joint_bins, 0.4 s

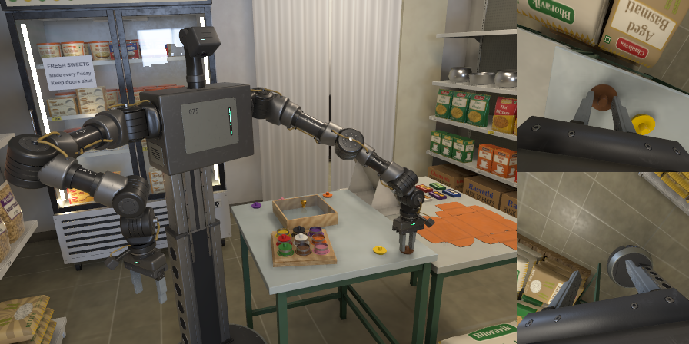R joints 92 57 -119 119 -65 -12 37, 400 -381 177, 0 0 -100, -93 -37 0, 80. L joints 66 32 -129 23 -44 33 -93, 557 564 22, 0 0 -100, -27 -96 0, 32. Torso joints 925. Camera 1282 -640 786, -77 55 -31, 60 80 -5

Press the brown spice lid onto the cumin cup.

128 128 128 129 128 128 128 186 129 131 132 133 126 123 126 3 128
